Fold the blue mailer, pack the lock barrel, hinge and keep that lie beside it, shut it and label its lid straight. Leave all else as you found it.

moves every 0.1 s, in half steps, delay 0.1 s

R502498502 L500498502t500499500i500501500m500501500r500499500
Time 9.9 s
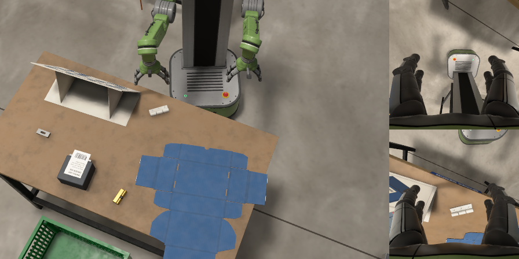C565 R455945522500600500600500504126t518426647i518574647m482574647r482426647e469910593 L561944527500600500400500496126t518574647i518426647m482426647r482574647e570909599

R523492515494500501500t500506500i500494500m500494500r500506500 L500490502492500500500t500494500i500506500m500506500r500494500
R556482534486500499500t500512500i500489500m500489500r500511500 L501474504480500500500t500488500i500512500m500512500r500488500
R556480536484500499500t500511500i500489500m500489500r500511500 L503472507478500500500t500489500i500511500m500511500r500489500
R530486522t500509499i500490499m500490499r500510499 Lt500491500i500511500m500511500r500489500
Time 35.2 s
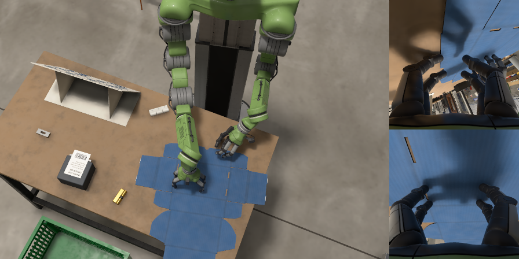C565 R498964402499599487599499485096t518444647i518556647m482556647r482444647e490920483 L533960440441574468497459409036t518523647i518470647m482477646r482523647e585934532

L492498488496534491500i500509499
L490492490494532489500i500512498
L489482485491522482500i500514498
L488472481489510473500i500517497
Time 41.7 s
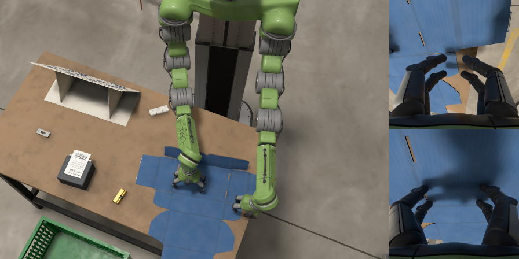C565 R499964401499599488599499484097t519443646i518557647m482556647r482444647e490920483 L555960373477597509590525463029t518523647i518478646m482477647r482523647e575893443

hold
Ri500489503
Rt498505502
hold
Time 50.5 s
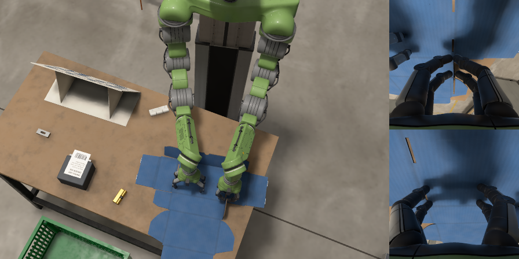C565 R499964400500599489599498483075t518451647i518543649m482556647r482444647e490919482 L539955386498599486598500481000t519505647i518490647m482488646r482512647e564909466

Rt501496500i500506500 Li500506500
Rt501494500i500510499 Lt500492496i500512494m500511495r500488495
R500508508t501493499i500512498 Lt500483490i500523486m500524488r500476488
R500516508t500496499i500513498 Lt500487493i500518489m500518492r500481491
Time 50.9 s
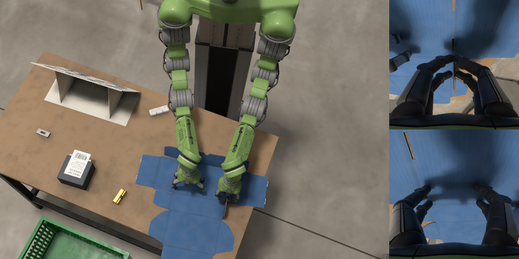C565 R498964400499599488599498483085t519446647i518547648m482556647r482444647e490920482 L538954386498599485598500481000t519504646i518493646m482493644r482507645e564909467

R500528510501498506500i500512498 Lt500499497i500505495m500504498r500496497
R499542514500498508500i500512499 Lt500513500i500491500m500492502r500508501
R498556518502498509500i500512500 Lt500516501i500487501m500488502r500511502
R498562520t500497500i500513500 L499502494502500498500m500487502r500512502
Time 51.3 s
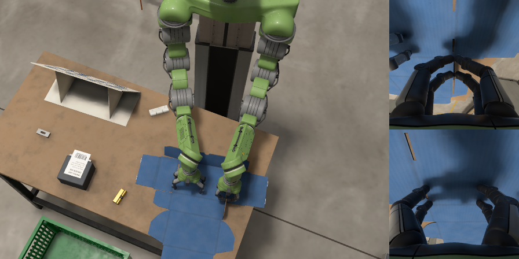C565 R498964400497599486599500483089t518446646i518551645m482556647r482444647e490921483 L538954387498599485598500481011t519514646i518487645m482487645r482513645e564908467

R500562518505498507500t500496500i500513501 L497502483509500498500m500493501r500507501
R500562518i500514501 L497500475513500498500
Rt500495501 L497498473515500499500
Rt500495501i500516502 L495498473515500499500t500499500i500501500
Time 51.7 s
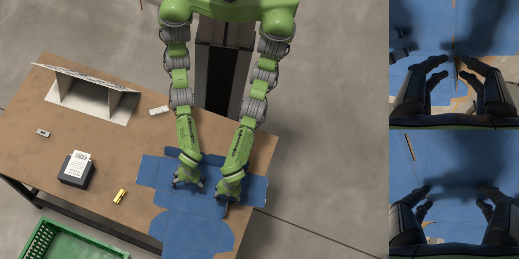C565 R498965401497599486599501483089t518447646i518552644m482556647r482444647e490921483 L538954383499600493598500481024t519520647i518480646m482481646r482520646e563903459

Rt500494501 L494498468513500498500i500501500r500499500
Ri500518502 L493498464509500498500
Rt501493500i500519501 L491496462r500500501
Ri500520501 L492496470t500496500i500504500m500504500r500496500
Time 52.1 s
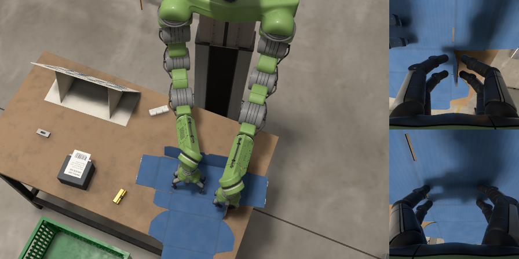C565 R498964401498599486599500483088t518447647i518551646m482556647r482444647e490921483 L537953377500600500598500481022t519519647i518481646m482481646r482519646e560894449

Rt501492499i500520500 L493500482t500493498i500509497m500510497r500491497
Rt500491499 Lt500498500i500502500m500502500r500497500
Ri500521499 L498502498t500496499i500505499m500504499r500495499
Rt500490499i500522498 Lt500493498i500509497m500509497r500490497
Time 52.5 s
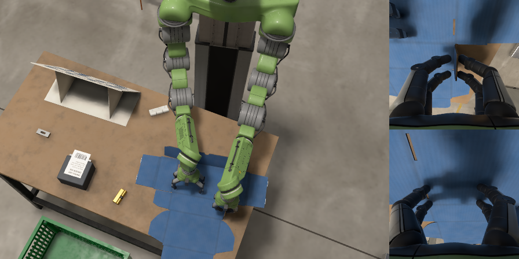C565 R498964401499599486599499483088t518447647i518551647m482556647r482444647e490921483 L536953375500600499598500481012t519514646i518486645m482486645r482514646e560893448

Rt500489499 Lt500489496i500515494m500514494r500485494
Ri500523498 Lt500484493i500522489m500522489r500477489
Rt501488499i500524497 Lt500481489i500528483m500527484r500471482
hold
Rt501487498i500525496 Li500526484r500473483
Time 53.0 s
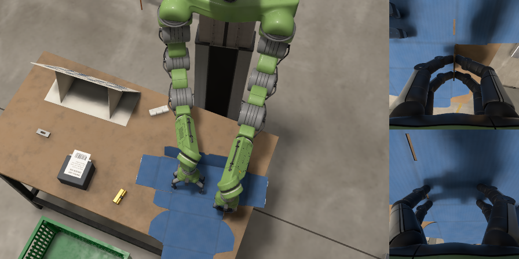C565 R498964401499599486599499484088t519447647i518551647m482556647r482444647e490921483 L536953375500600499598500481000t519507644i518494643m482494643r482507643e560893448

Rt500486498i500526496 Lm500525485
Ri500527496
Rt500485498i500527496
Ri500528495
Rt500484498
Ri500529495 L502500498
Rt501483498i500528495
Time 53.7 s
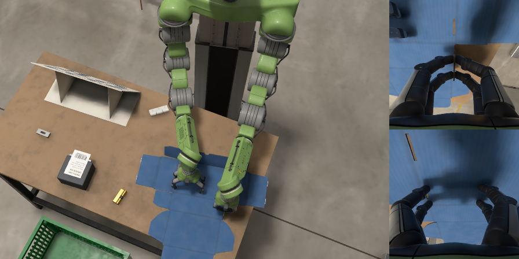C565 R498964401498599487599500484095t518446646i518557646m482556647r482444647e490921483 L536953375500600499598500481000t519507643i518494643m482494643r482507643e560893448

hold
Ri500518496
Rt501495500i500500501m500499500r500501500
Rt501507501i500479506m500494501r500508500
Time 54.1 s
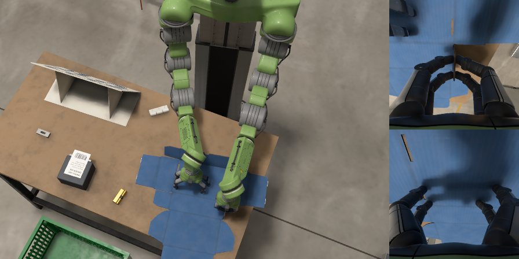C565 R500965401495599486599503485123t517440646i518579642m482554646r482445647e491921483 L537953375499600499598500481000t519507644i518494643m482494643r482507643e560893448

Rt501515501i500468507m500486501r500516500 L495498503496500501500
Rt501522501i500457507m500475500r500524499 L498496512481500502500
Rt501524501i500455507m500472500r500522499 L501492523468500506500
Rt501520501i500459506m500480500r500510499 L503492533466500507500
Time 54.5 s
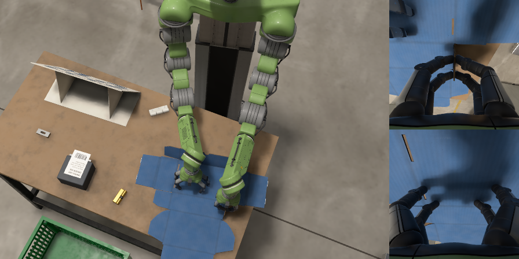C565 R499965401495599486599503485117t517443645i518576642m482538646r482467646e491921483 L537952377497599487598500481000t519507644i518494643m482494643r482507644e562902457

Rt501514502i500464505m500499501r500495501 L507494538474500505500
Rt501509502i500467505m500512501r500486501 L506502540492500500500
Rt501507502i500470505m500515501r500485501 L504510540509500498500
Rt501505501i500474505m500517501r500488500 L505520538522500494500t500483490i500527482m500524486
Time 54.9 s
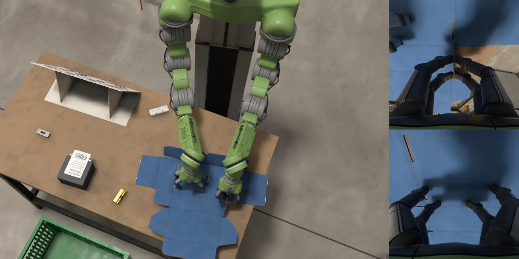C565 R499965401496599487599502486114t517444645i518574642m482534646r482459647e491921483 L538950384495597475598500482000t519506643i518493644m482494642r482507643e565910469

Rt502504502i500477506m500516502r500491500 L505532538528502493500
Rt502503501i500479505m500515501r500493499 L505542536528502493500
Ri500480505r500495500 L505550534
Rt502502501i500481505m500514501r500496500 L504556531500502500500
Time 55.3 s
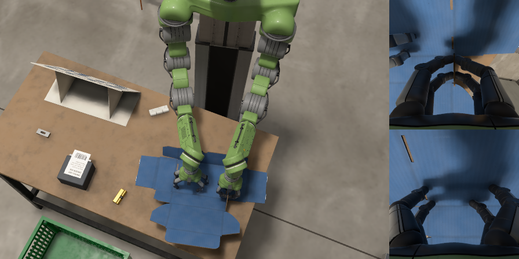C565 R499965402496599486599502486113t517444645i518572642m482541646r482449647e491921483 L539953390497599486598500482000t518506643i518493644m482495641r482507642e565908469

L504562531487502503500
Ri500482505m500513501r500498500 L505572527487502502500
Rt502502501 L505576517494500499500
L500582508502500498500
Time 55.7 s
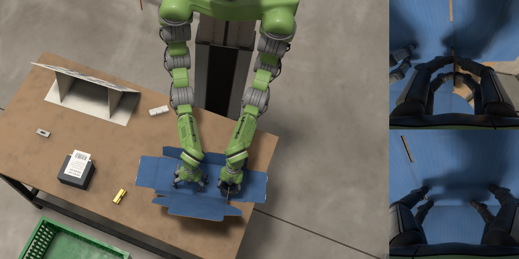C565 R499965402496599485599502486113t516443645i518572642m482543647r482446647e491921483 L540957395495596472598500482000t518506643i518494643m482495641r482507641e569918481

Rm500512500 L500586502i500526483r500474486
L499560494
Rt502501502
Rr500499500
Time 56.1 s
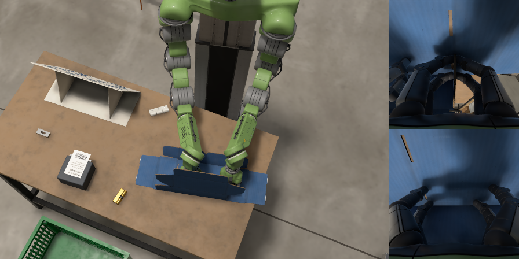C565 R499965402495599486599502484113t517443645i518572642m482548647r482446647e491921483 L540964397495596473598500481000t519507643i518494643m482494641r482507642e569921483

Ri500483505m500507500
R494544511m500506500
R494508511i500484505m500506500r500498500
R485478515502496500500t502505501m500495500r500502500
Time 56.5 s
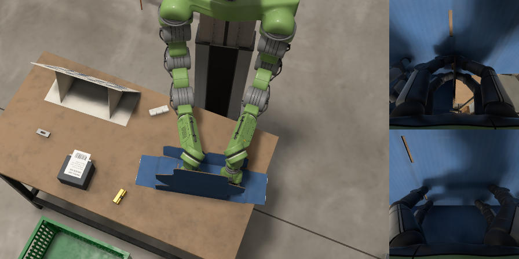C565 R499965403495599488599503484110t517444647i518570643m482554647r482445647e491921483 L540964397495596473598500481000t519507643i518494643m482494641r482507642e569921483

R466458518495482495500t501509500i500481504m500489500r500508499
R449450520492472488500t500509500i500485501m500489500r500510499
R441456527491466486500i500488500m500489500r500511500
R441458527491466486500t500504500i500488500m500488500r500512500 L502528502506500499500
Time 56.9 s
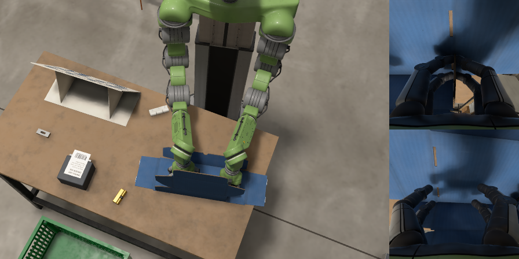C565 R490956407504598483600496501079t518453647i518548647m482543647r482455647e485922489 L540964395495596473598500481000t519507643i518494643m482494641r482507642e569921483

R441460527491466486500t500504500i500488500m500488500r500512500
R442460525491466486500t500506500i500488500m500488500r500512500
R442460525491466486500t500508500i500488500m500488500r500512500
R445468519493468486500t500511500i500488500m500494500r500512500
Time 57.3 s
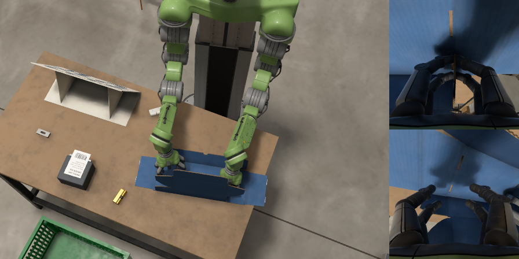C565 R478947412519596478596487526058t518460647i518534647m482528647r482469647e478921494 L540964395495596473598500481000t519507643i518494643m482494641r482507642e569921482

R451488508496466489500t500512500i500489500m500495500r500505500
R458508498495466493500t500512500i500495500r500504500
R461516492495466495500t500506500i500496500r500502500
R463516490495466495500t500506500
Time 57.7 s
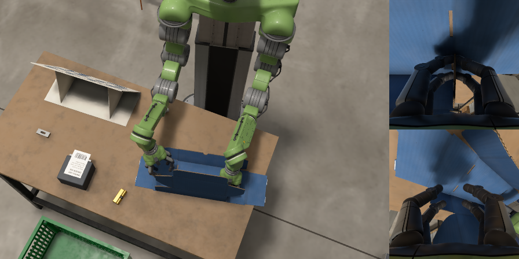C565 R469947413530593481586482548035t518474647i518525647m482523647r482476647e471919492 L540964395495596473598500481000t519507643i518494643m482494641r482507642e569921482

R463516490495464495500t500508498i500487497m500488497r500512497
R463516492495464495500t500502500i500499500m500500499r500501500
R463514492495466495500m500502500
R466514487495466495500r500495501
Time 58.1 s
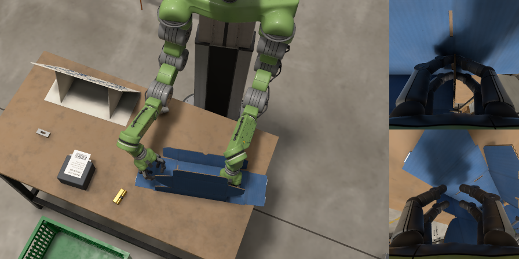C565 R462950411538591487570481569027t518478647i518521646m482520646r482480646e465917487 L540964395495596473598500481000t519507643i518494643m482494641r482507642e569921483

R472514478493466493500
R476516467491468492500
R482514456487468491500
R501514455487474493500
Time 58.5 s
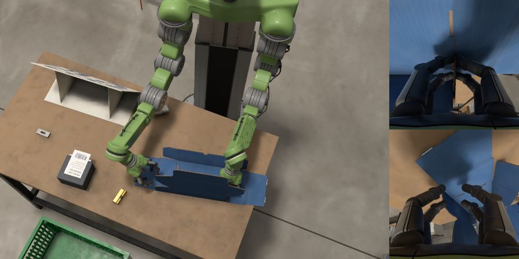C565 R457953405547588492550481585030t518477647i518523647m482522646r482477646e459913478 L540964395495596473598500481000t519507643i518494643m482494641r482507642e569921483

R539514471491486492500
R564514497499504494500
R560508528505520497500
R545504548510532500500
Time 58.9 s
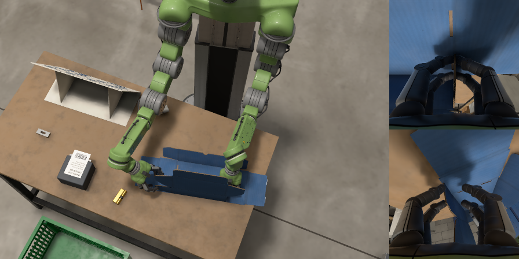C565 R466955404551586490548481585030t518477647i518523647m482523646r482476647e463916479 L540964395495596473598500481000t519507643i518494643m482494641r482507642e569921483

R537504550512538500500
R537506540512540500500
R539506528510538500500r500502500
R541506521510538500500
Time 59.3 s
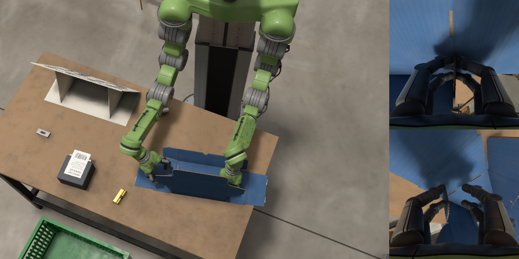C565 R473955412546587483570476567030t518477647i518523647m482523646r482475647e469923492 L540964395495596473598500481000t519507643i518494643m482494641r482507642e569921482

R542506515510538502500r500503500
R541506510510538502500
R542506504508538502500
R543506499508538502500
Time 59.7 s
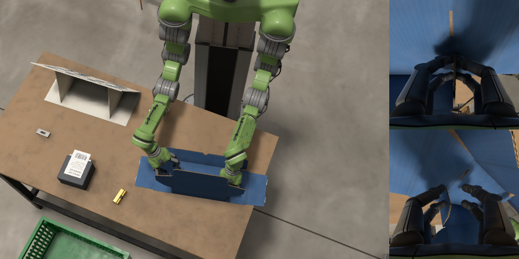C565 R481956415539589476586474544030t518477647i518523647m482523646r482477647e475927499 L540964395495596473598500481000t519507643i518494643m482494641r482507642e569921482

R542506496507538504500r500503499
R542506492505538503500
R541506488503540505500
R540508482501540504500r500501500
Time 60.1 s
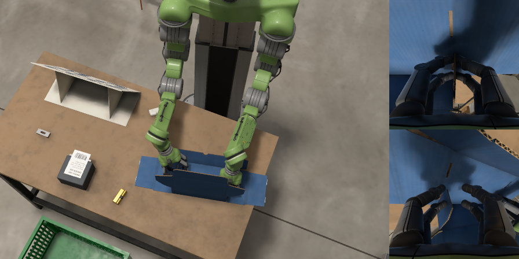C565 R489957413529591470595475517030t518477647i518523647m482523646r482478646e480929502 L540964395495596473598500481000t519507643i518494643m482494641r482507642e569921482

R540506475501540504500
R541508468498534508500
R543508450495524513500
R530502453497514516500
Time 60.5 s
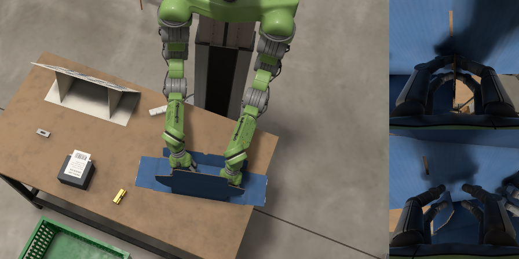C565 R497959406516592464598481494030t518477647i518523647m482523646r482478646e485929500 L540964395495596473598500481000t519507643i518494643m482494641r482507642e569921482

R498482491504508511500r500499500
R469460530507504504500
R459444543509498494500
R461436539509496487500
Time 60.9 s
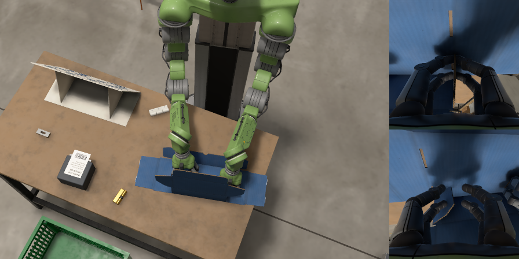C565 R493952409511594467598484490030t518477647i518523647m482523646r482477647e485926499 L540964395495596473598500481000t519507643i518494643m482494641r482507642e569921482

R463432533510494482500
R470442527508494481500
R481464514
Re495494497
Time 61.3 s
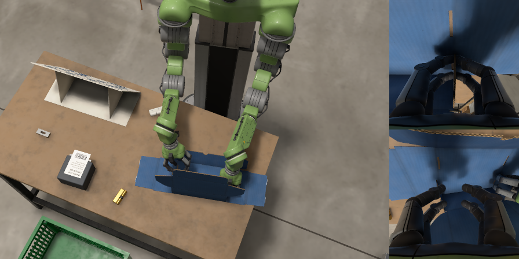C565 R488941415522593471596474492030t518477647i518523647m482523646r482477647e481919499 L540964395495596473598500481000t519507643i518494643m482494641r482507642e569921482

hold
hold
hold
hold
R486500509510510492500
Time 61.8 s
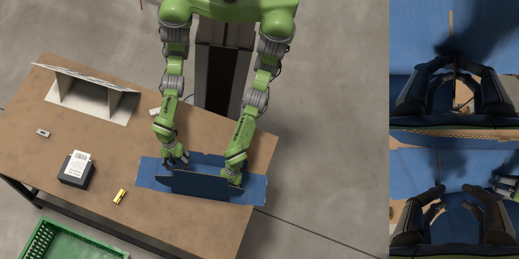C565 R488941415522593472596474492030t518477647i518523647m482523646r482477647e481919499 L540964395495596473598500481000t519507643i518494643m482494641r482507642e569921482

R472500519520520484500
R465500523524526480500
R465500523522528480500
R463500523522528480500
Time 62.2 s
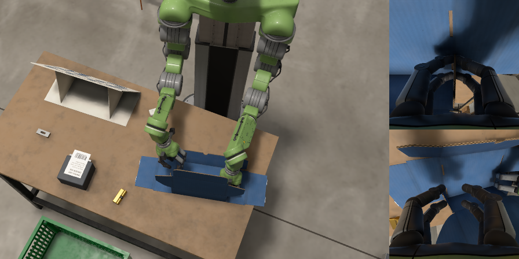C565 R482940419529594480591467475030t518477647i518523647m482523646r482477647e477914499 L540964395495596473598500481000t519507643i518494643m482494641r482507642e569921482

R463500523524528480500
R465502521524526480500
R467504522522526480500
R469508524522528480500
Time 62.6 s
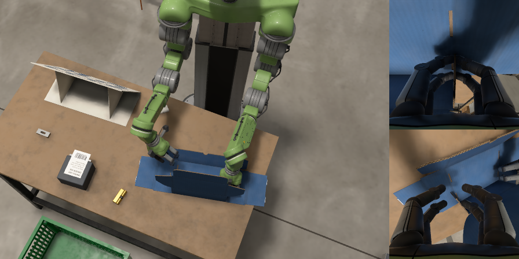C565 R475941424539591489578460452030t518477647i518523647m482523646r482477647e473907500 L540964395495596473598500481000t519507643i518494643m482494641r482507642e569921482

R471514525522528480500
R475522523520528480500
R479528522519528479500
R481534523519528479500
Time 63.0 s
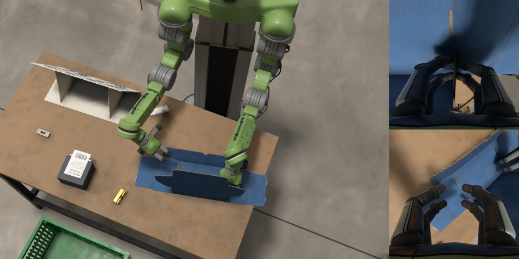C565 R469944429551586493561459432030t518477647i518523647m482523646r482477647e469905502 L540964395495596473598500481000t519507643i518494643m482494641r482507642e569921482

R483540525519530479500e487516514 Le499502496
R485542525519530479500e489518514
R485542525519530479500e489516514
R485540523519528479500e489512514
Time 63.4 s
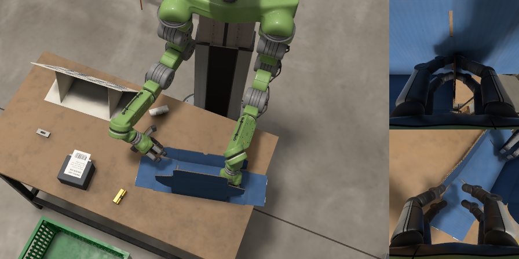C565 R466951434561579492538462416030t518477647i518523647m482523646r482477647e467908505 L540964395495596473598500481000t519507643i518494643m482494641r482507642e569921482

R490540520518528481500e493514513
R520530504515518489500e505514507
R550518484509506496500e515516497 Le499504496
R549502459499492506500
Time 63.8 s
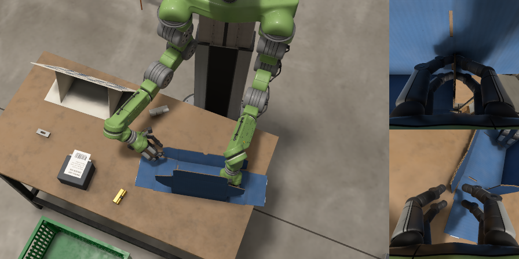C565 R467958437568572491520469407030t518477647i518523647m482523646r482477647e467911506 L540964395495596473598500481000t519507643i518494643m482494641r482507642e569921482

R530488443489482512500
R515480436483476515500
R514482440480474516500
R520486453480472516500
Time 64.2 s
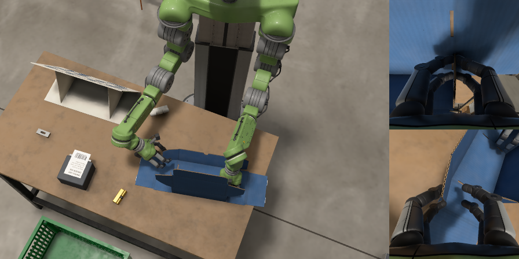C565 R472956426563577494535464413031t518476647i518523647m482523646r482476646e467910497 L540964395495596473598500481000t519507643i518494643m482494641r482507642e569920482

R523488468482474517500t500502499r500502500
R516494483487484512500
R507498493495494505500r500501500
Rr500499500
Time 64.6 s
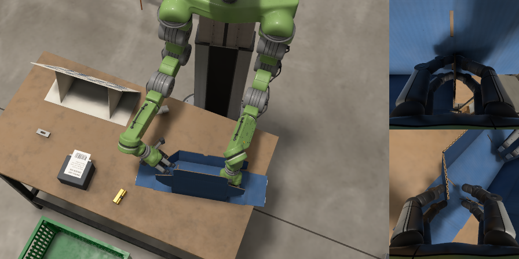C565 R475954421557582495551460424030t518476647i518523647m482523646r482478646e469910495 L540964395495596473598500481000t519507643i518494643m482494641r482507642e569920482

Rt500502499
hold
hold
R501502496
Rt501502500
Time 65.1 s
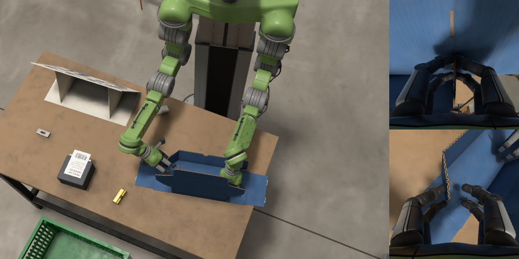C565 R475954421557582495551460424030t518477646i518523647m482523646r482477646e469910495 L540964395495596473598500481000t519507643i518494643m482494641r482507642e569920482

R501502496
hold
hold
R502500498
R507498493497494504500t499501500
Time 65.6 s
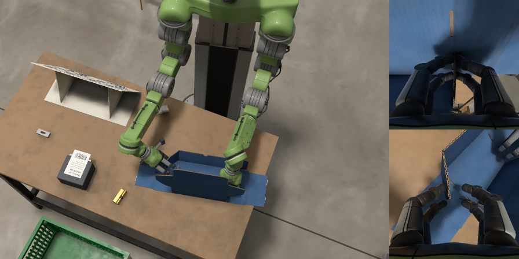C565 R475954420557582495551460424029t519477646i518523647m482523646r482477646e469910494 L540964395495596473598500481000t519507643i518494643m482494641r482507642e569920482

R518494483490484510500
R527492479485474515500
R530494482484470517500
R534496484486470518500
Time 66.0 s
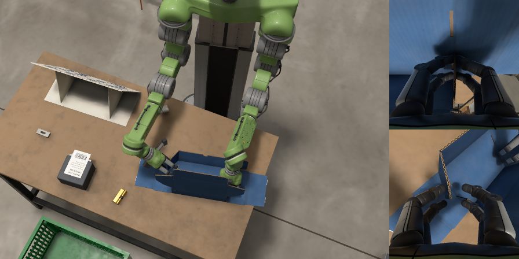C565 R479953418551586495563459434030t518477647i518523647m482522646r482477646e471911492 L540964395495596473598500481000t519507643i518494643m482494641r482507642e569920482

R537496489489470516500t500502500
R538498491489470516500
R540498492488470518500
R542502496488470518500
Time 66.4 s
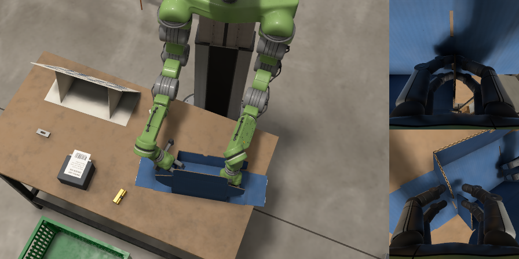C565 R486953416541591498580462454029t518478647i518523647m482522646r482477646e476911490 L540964395495596473598500481000t519507643i518494643m482494641r482507642e569920482

R544504505490468518500
R547508512494468519500
R550510514494470519500
R551516523496476520500
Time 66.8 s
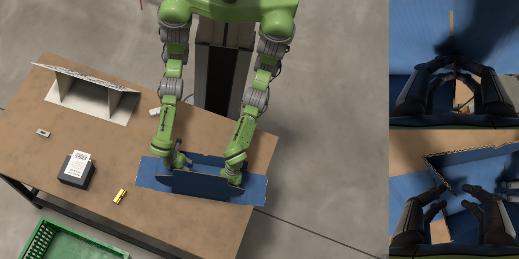C565 R494954417529596500593472476029t518478647i518523647m482522646r482477646e482913492 L540964395495596473598500481000t519507643i518494643m482494641r482507642e569920482

R552526537500486520500t500500499
R532516523501494515500
R495492485
R462464464498500502500
